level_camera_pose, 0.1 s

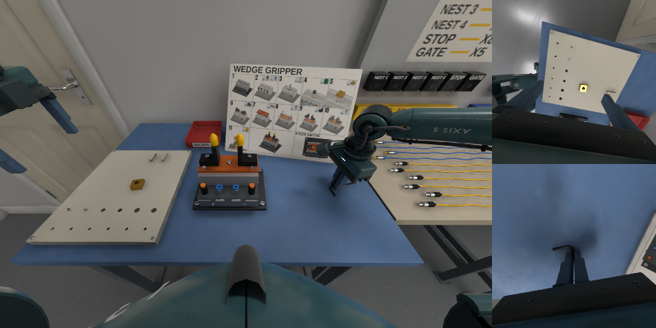R 274 384 322, 1 100 1, -19 -1 98, 5. L -385 187 255, 0 100 1, -1 -1 100, 110. Base. Head 0 43. Camera 1246, 0 68 73, 100 0 0
R569596331501600501481499598005 L404547314500600501499499600110 B500500500 E500500

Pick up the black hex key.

R569594331501600502481499598000
